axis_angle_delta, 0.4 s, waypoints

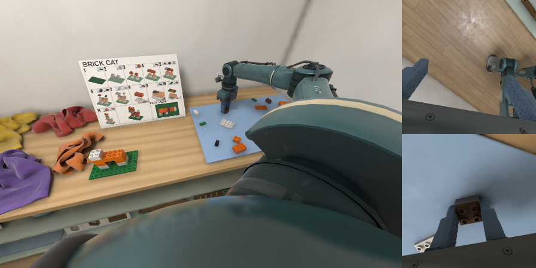R 433 -572 27, 0 0 -100, 1 -100 0, 31. L 336 469 226, 0 0 -100, 0 -100 0, 110. Base. Head -44 46. Camera 87 -56 462, 50 -48 -72, -69 -72 0

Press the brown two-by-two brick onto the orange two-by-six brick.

right position: 0.0 0.0 2.9; gripper: 0.0
left position: 0.0 0.0 0.0
base: 0.0 0.0 0.0
head: 0.1 0.0
